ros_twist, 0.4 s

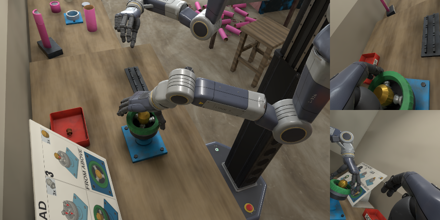R 396 -293 207, 30 69 -65, 42 52 74, 54, tips 15 12 125, 24 81 125, 6 82 125, -10 40 66, -22 39 59. L 425 -8 122, -1 0 -100, -64 77 0, 96, tips 15 19 119, 21 -112 122, 5 -113 122, -12 -113 118, -28 -110 98. Base. Camera 578 496 761, -26 -61 -75, -94 33 6

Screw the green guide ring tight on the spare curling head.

right_twist: {linear: {x: 0.000, y: 0.000, z: 0.000}, angular: {x: 0.00, y: 0.00, z: 0.00}}
right_gripper: {position: 0.055}
right_thumb: {thumb_x: 0.000, thumb_y: 0.000, thumb_z: 0.000}
right_index: {index_x: 0.000, index_y: 0.000, index_z: 0.000}
right_middle: {middle_x: 0.000, middle_y: 0.000, middle_z: 0.000}
right_ring: {ring_x: 0.000, ring_y: 0.000, ring_z: 0.000}
right_little: {little_x: 0.000, little_y: 0.000, little_z: 0.000}
left_twist: {linear: {x: 0.005, y: -0.002, z: 0.001}, angular: {x: 0.01, y: 0.00, z: 1.73}}
left_gripper: {position: 0.096}
left_thumb: {thumb_x: 0.000, thumb_y: 0.000, thumb_z: 0.000}
left_index: {index_x: -0.001, index_y: 0.002, index_z: 0.003}
left_middle: {middle_x: 0.000, middle_y: 0.000, middle_z: 0.000}
left_ring: {ring_x: 0.000, ring_y: 0.000, ring_z: 0.000}
left_little: {little_x: 0.000, little_y: 0.000, little_z: 0.000}
cmd_vel: {linear: {x: 0.000, y: 0.000}, angular: {z: 0.000}}
